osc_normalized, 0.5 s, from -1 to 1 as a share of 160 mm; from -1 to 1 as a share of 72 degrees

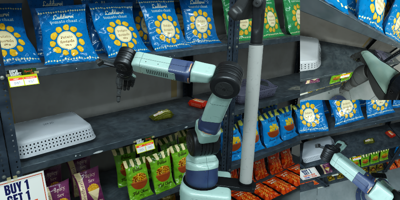R 381 6 269, 21 -14 -97, 17 -97 18, 96, tips 15 -12 123, 21 106 124, 4 106 125, -13 107 122, -28 104 102. Camera -73 1259 658, 24 -92 -30, -97 -24 -2

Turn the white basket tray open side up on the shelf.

[0.259, 0.044, -0.226, -0.083, 0.219, 0.415, -1.00, 0.000, 0.000, 0.000, 0.000, 0.000, 0.000, 0.000, 0.000, 0.000, 0.000, 0.000, 0.000, 0.000, 0.000, 0.000]
